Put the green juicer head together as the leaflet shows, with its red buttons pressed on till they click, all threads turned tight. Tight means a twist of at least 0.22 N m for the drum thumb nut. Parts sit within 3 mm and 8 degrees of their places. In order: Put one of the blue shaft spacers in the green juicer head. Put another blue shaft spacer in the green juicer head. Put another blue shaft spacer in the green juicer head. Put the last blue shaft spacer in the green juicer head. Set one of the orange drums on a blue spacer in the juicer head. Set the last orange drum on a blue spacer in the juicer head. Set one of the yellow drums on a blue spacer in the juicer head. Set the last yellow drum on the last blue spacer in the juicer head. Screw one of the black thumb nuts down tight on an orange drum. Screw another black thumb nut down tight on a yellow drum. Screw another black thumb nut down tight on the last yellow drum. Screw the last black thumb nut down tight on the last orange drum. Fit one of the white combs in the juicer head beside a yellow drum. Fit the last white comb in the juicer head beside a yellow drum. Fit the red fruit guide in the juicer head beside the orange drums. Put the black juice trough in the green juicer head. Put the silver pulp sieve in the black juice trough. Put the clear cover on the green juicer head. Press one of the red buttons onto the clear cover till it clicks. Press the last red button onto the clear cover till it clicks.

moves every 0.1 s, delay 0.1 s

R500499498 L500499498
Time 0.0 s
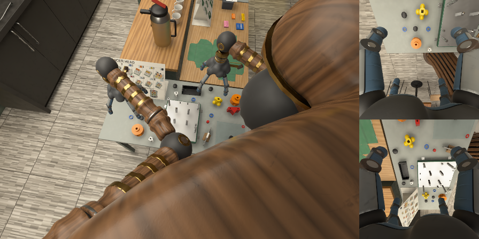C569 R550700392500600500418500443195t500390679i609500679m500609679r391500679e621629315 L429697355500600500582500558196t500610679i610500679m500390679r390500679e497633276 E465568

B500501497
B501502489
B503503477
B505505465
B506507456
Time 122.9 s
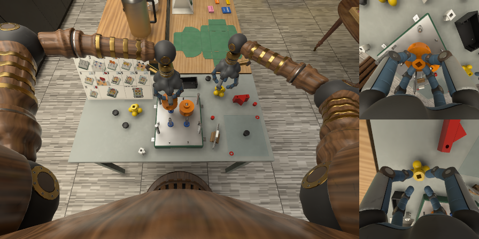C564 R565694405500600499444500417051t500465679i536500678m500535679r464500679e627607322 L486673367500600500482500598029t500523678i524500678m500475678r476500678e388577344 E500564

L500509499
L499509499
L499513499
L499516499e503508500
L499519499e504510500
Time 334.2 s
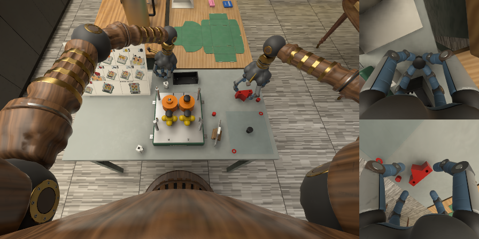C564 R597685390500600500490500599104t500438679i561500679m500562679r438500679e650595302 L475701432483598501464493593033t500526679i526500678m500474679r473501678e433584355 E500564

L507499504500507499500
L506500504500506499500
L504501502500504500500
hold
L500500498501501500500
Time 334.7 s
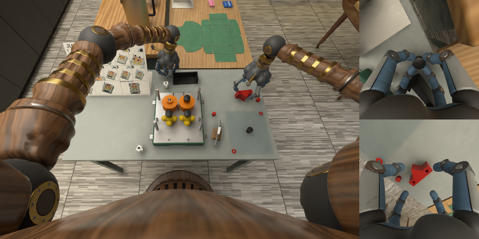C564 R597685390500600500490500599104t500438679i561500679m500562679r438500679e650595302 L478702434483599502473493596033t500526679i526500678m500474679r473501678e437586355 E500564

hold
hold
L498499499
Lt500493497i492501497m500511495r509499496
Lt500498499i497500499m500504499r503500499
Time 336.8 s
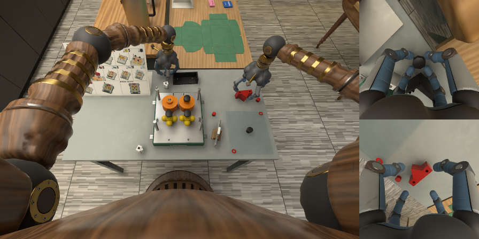C564 R597685390500600500490500599104t500438679i561500679m500562679r438500679e650595302 L478702434494600501491498600045t500532679i532500678m500468679r468501678e430586354 E500564

L498500499498510494500
L498499499499506496500
hold
hold
hold
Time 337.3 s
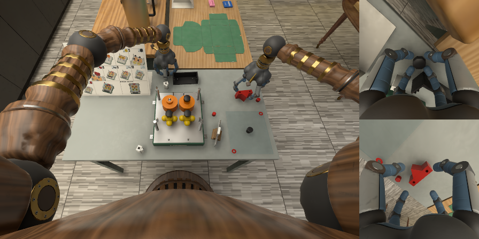C564 R597685390500600500490500599104t500438679i561500679m500562679r438500679e650595302 L478703434500600499501501600045t500532679i532500679m500468679r468501678e427588353 E500564

Lt500495500i496500500m500506499r504499500
hold
Lt500495500i496500500
Lt500495500i496500500m500505500r504500500
Lt500495500i496500500m500501500r504500500
Lt500501500i495500500m500499500
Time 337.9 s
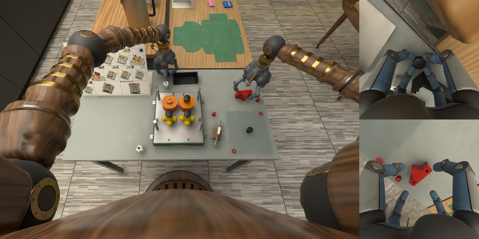C564 R597685390500600500490500599104t500438679i561500679m500562679r438500679e650595302 L478703434500600499501501600034t500526680i527500679m500472679r473500679e427588353 E500564

Lt500497499i497500499m500504499r502500499
Lt500493496i491500495m500512495r508500496
Lt500488494i486500492m500518492r515500492
Lt500487493i484500491m500519490r517500491
Lt500488494
Lm501517491
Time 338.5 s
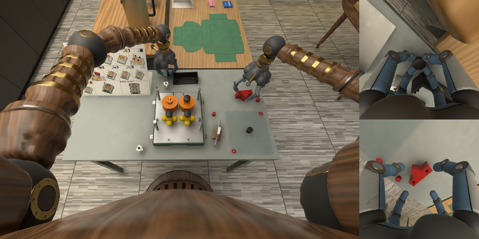C564 R597685390500600500490500599104t500438679i561500679m500562679r438500679e650595302 L478703434500600499501501600030t500524678i525499678m499475678r475500678e428588353 E500564

hold
hold
L499493499
L499486498
L499476498e497486503
L499467499e496480504
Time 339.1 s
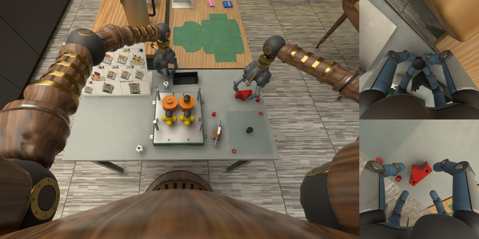C564 R597685390500600500490500599104t500438679i561500679m500562679r438500679e650595302 L478699434500600499501501600030t500524678i525500678m500475678r475500678e425584354 E500564

L499459499e493477503
L499455498e493476503
L499447499e492473502
L499441499500499500500e494469503
L499439498500497500500e495467502
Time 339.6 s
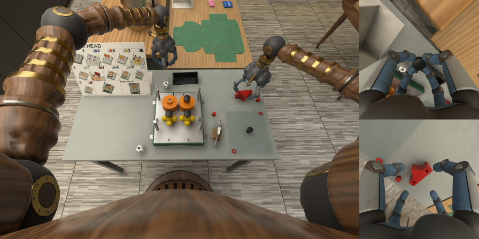C564 R597685390500600500490500599104t500438679i561500679m500562679r438500679e650595302 L478671434500600500500500600030t500524678i525500678m500475678r475500678e417566355 E500564

Re497502504 L500442494499493500500e494470500
L501457487499480500500e493477498
L501475480499468500500e493482498
L502491477499463499500e492487497
L501501476499461500500
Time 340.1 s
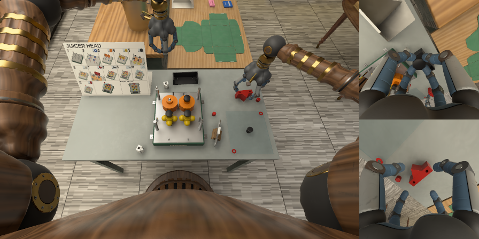C564 R597685390500600500490500599104t500438679i561500679m500562679r438500679e650595302 L479651428500600500465500594030t500524678i525500678m500475678r475500678e409551353 E500564

L502505476499461500500
L502504476500461500500e495495498
L501504476500461500500i486501493e496492498
L502504475499462499500e498493499
L502504476500462499500e498494499
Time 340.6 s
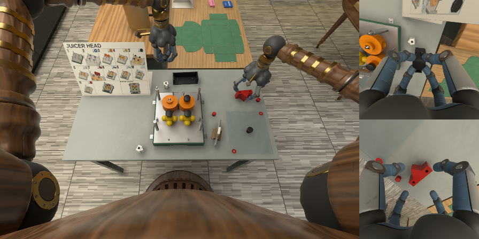C564 R597685390500600500490500599104t500438679i561500679m500562679r438500679e650595302 L481654415500600500410500544030t500524678i525500678m500475678r475500678e405546351 E500564

L501504476500461500500e499494499
L502503476499461500500e500494499
L502504476499461499500e500494499
L502504476500461500500e500494499
L502504476500461500500e501493499
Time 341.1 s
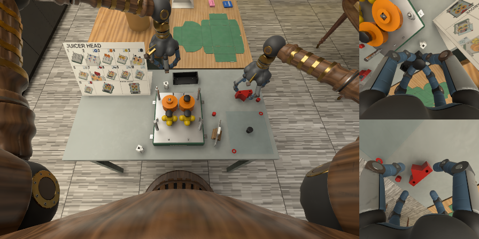C564 R597685390500600500490500599104t500438679i561500679m500562679r438500679e650595302 L483657401500600501407500464030t500524678i525500678m500475678r475500678e403540350 E500564

L502504475499461499500e502492499
L502504475499462499500e502492499
L502504476500462500500e504493500
L502504476500461500500e505493500
L501504476499461500500e506493500
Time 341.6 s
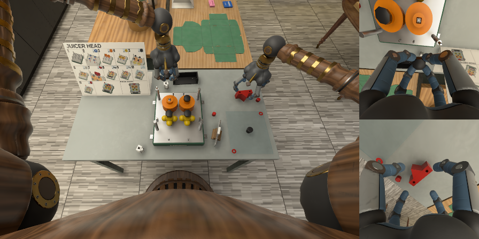C564 R597685390500600500490500599104t500438679i561500679m500562679r438500679e650595302 L484660389500600501449501414030t500524678i525500678m500475678r475500678e405533349 E500564

L502504476499461500500e505494500
L501505476500461500500e505493500
L502505476500461500500e507494501
L502505476500462500500
L502506477500463500500e494513502
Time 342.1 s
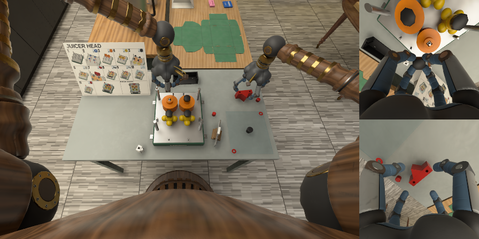C564 R597685390500600500490500599104t500438679i561500679m500562679r438500679e650595302 L486663376499600501522501402030t500524678i525500678m500475678r475500678e408528349 E500564

L501506478500465499500e483530502
L500507482500471499500e488525502
L500507486500478500500
L501508491500488500500
L500508496500496500500
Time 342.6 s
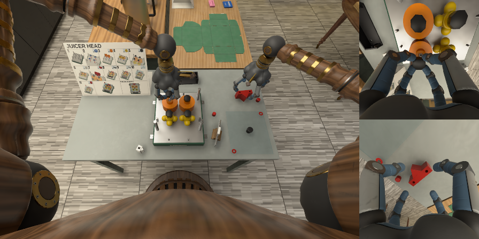C564 R597685391500600500490500599104t500438679i561500679m500562679r438500679e650595302 L487667367499600501569501428030t500524678i525500678m500475678r475500678e404537350 E500564

L499505498
hold
hold
Li486500493m499517491r515501492
L499500499
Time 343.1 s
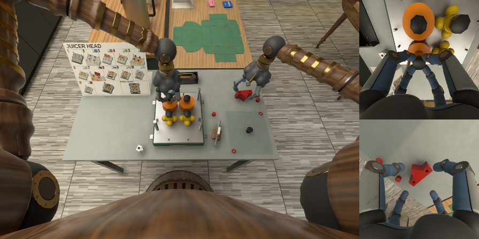C564 R597685391500600500490500599104t500438679i561500679m500562679r438500679e650595302 L487669366499600500570501429030t500524678i525500678m500475678r475500678e404538350 E500564

L500502499500499500500
L499503499
L499504500
L499504499
L499505499m501516492r516500492
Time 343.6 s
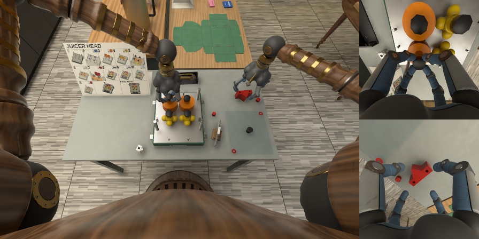C564 R597685391500600500490500599104t500438679i561500679m500562679r438500679e650595302 L487671367499600500571501430030t500524678i525500678m499475678r475500677e404540350 E500564

L499505499
L499504499
L499503499
hold
L499500499
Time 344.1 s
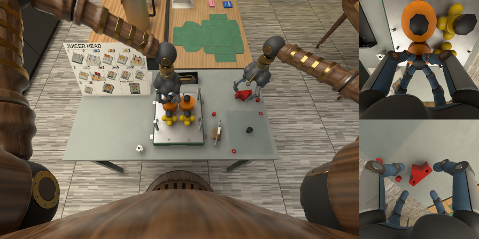C564 R597685391500600500490500599104t500438679i561500679m500562679r438500679e650595302 L487673367499600500571501429030t500524678i525500678m499475678r475500678e404541351 E500564

hold
hold
L499500499501514500500e504500501
L499500499500528499500
L499500499500538500500e502502501
L499500499500544500500e503500501
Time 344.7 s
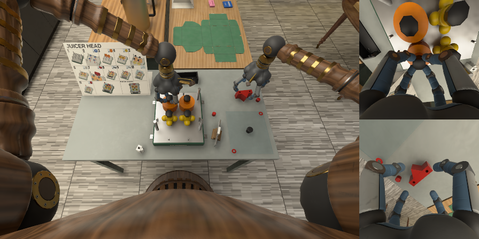C564 R597685391500600500490500599104t500438679i561500679m500562679r438500679e650595302 L487673367500600500541500409030t500524678i525499678m499475678r475500678e404541351 E500564

L499500499500546500500e504500501
L499500499500546500500
L499500500500546500500i486502493r516499492e502502501
L499500500500545499500
L499500500501545499500e500501500
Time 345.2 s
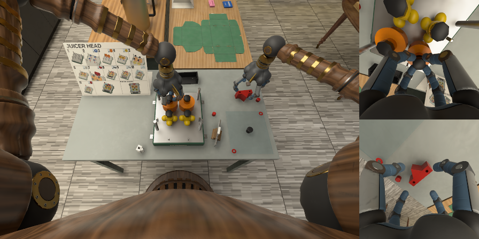C564 R597685391500600500490500599104t500438679i561500679m500562679r438500679e650595302 L487673367501600500448500415030t500524678i525500678m499475678r475500677e404540351 E500564

L499500500501546500500
L500500500500546500500e502501501
L500500500500545500500
L500500500501545500500e501502501
L500500500500546500500e501501501
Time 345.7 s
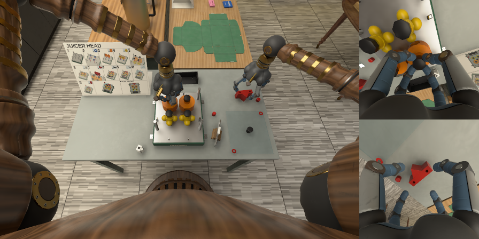C564 R597685391500600500490500599104t500438679i561500679m500562679r438500679e650595302 L487673367500600500403500477030t500524678i525500678m500475678r475500677e405540351 E500564

L500500500500546500500e501502501
L500500500500546499500e502502501
L500500500500546499500
L500500500501545500500e501503501
L500500499501545500500e502501501
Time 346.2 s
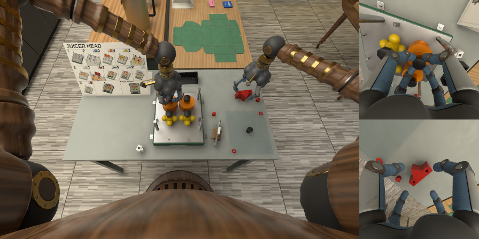C564 R597685391500600500490500599104t500438679i561500679m500562679r438500679e650595302 L487673367500600499421500561030t500524678i525500678m500475678r476500677e405540351 E500564

L500500499500546500500
L500500500500546500500e501503501
L500500500500546499500e502502501
L500500499500547499500
L500500499500547500500e501503501
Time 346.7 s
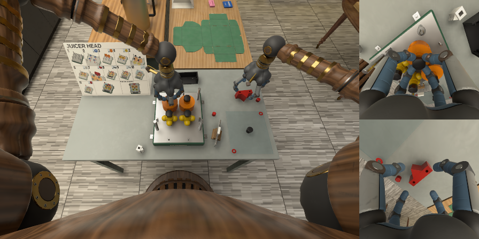C564 R597685391500600500490500599104t500438679i561500679m500562679r438500679e650595302 L487674367500600499507501600030t500524678i525500678m500475678r476500677e405540351 E500564

L500500499500547500500e503500501
L500500499500547500500
L500500499500547500500e501503501
L499500499500547500500e502501501
L499500499500547500500i485500493r515501493
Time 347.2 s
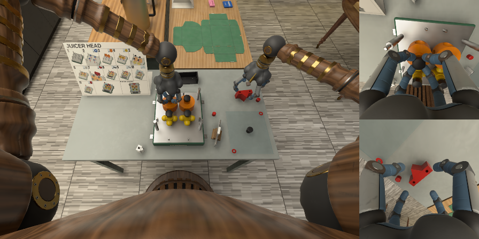C564 R597685391500600500490500599104t500438679i561500679m500562679r438500679e650595302 L487673367499600500577501563030t500524678i525500678m500475678r475500677e406539351 E500564

L500500499500541500500e501503501
L499500499500532499500e504501501
L499500499500519499500
hold
hold
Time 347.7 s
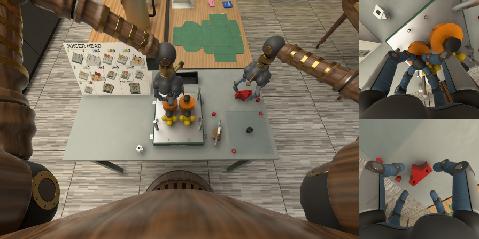C564 R597685391500600500490500599104t500438679i561500679m500562679r438500679e650595302 L487674367500600500598500519030t500524678i525499678m499475678r475500678e406539351 E500564

L500500499500498500500t499491496i489501495m500514494r513500494
L499500499500496500500t500497498i496500498m500505498r505500498
L499500499500489500500t500501500i501500500m500499500r499500500
L499501499500479500500t500501500e502502501
L499501499500467500500t500502500i501500500m499498500r498500500
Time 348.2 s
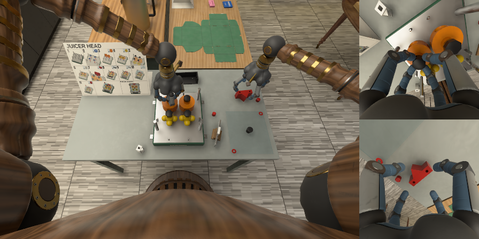C564 R597685391500600500490500599104t500438679i561500679m500562679r438500679e650595302 L487674367500600500591501542033t500526678i527500678m500473679r474499678e406539351 E500564

L499500499500458500500t500502500i502500500m499498500r498501500e501503501
L499499499500455500500t500504500i504499500m499497500r496501500
L499499499500454500500i503499499m499497499e502503501
L499500499500453500500m500498499
L499499499500453500500t500502500i501500500e503503501
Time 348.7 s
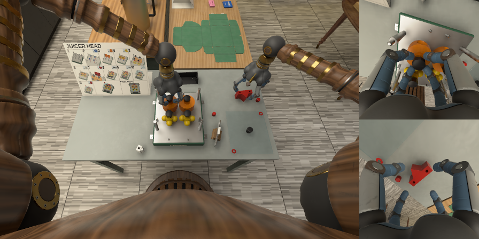C564 R597685391500600500490500599104t500438679i561500679m500562679r438500679e650595302 L487674367500600499534501594041t500530678i530499678m499469678r470500678e405540351 E500564

L499499499500454500500m501499501
L499499499500454500500i501501501r499500501e502503501
L499500499500454500500
L499499499500454500500e503503501
L499499499500453500500
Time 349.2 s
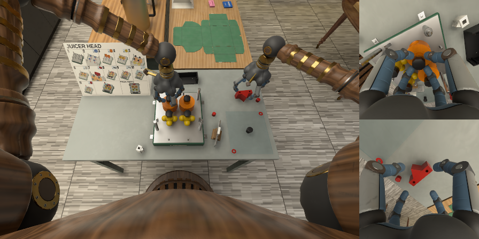C564 R597685390500600500490500599104t500438679i561500679m500562679r438500679e650595302 L487674367500600499440501580043t500531678i531500679m500468679r468500679e405540351 E500564

L499499499500453500500e503503501
L499500499500454500500t500501500
L499499499500454500500e503503501
L499499498500454500500
L499499499500454500500e502503501
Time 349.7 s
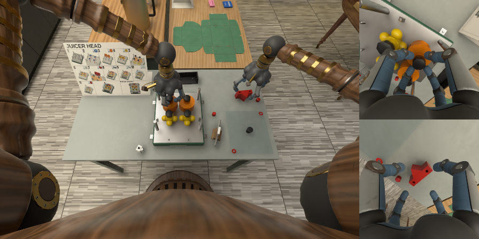C564 R597685391500600500490500599104t500438679i561500679m500562679r438500679e650595302 L487674367501600499401501512044t500532678i531500679m500468679r468500679e405539351 E500564

L499500499500453500500
L499500499500453500500
L499500498500454500500e481532498
L499499499500454500500e477538497
L498500499500454500500
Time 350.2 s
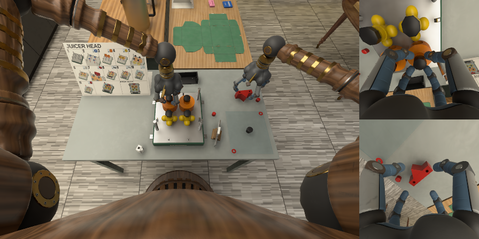C564 R597685390500600500490500599104t500438679i561500679m500562679r438500679e650595302 L487674367501600500429500430044t500532678i531500679m500468679r468500679e399549350 E500564

L499500499501454500500e498510500
L500500498501453500500
L500499499500453500500e499506500
L499499499500454500500
L498499499500454500500e499507500
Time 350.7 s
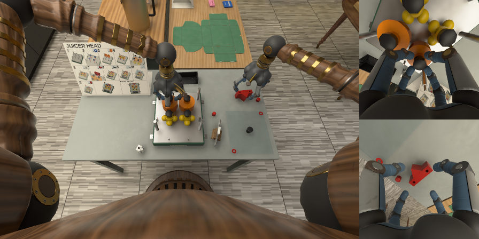C564 R597685391500600500490500599104t500438679i561500679m500562679r438500679e650595302 L487673367500600500511500401044t500532678i531500679m500468679r468500679e397552349 E500564

L498500499500454500500
L499500499501454500500e499509500
L500500498501456499500e500507500
L500499498500461499500
L499499499500474500500
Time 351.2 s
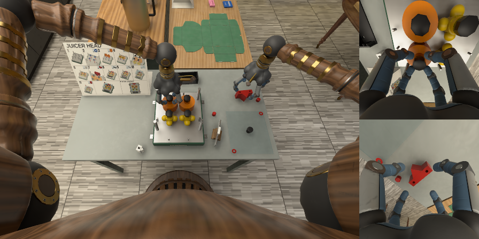C564 R597685391500600500490500599104t500438679i561500679m500562679r438500679e650595302 L487674367500600500581500442044t500532678i531500679m500468679r468500679e395556349 E500564

L498499499500489500500
L499499499
hold
hold
hold
L499499499500503500500t500497500i497500500m500504500r504500500
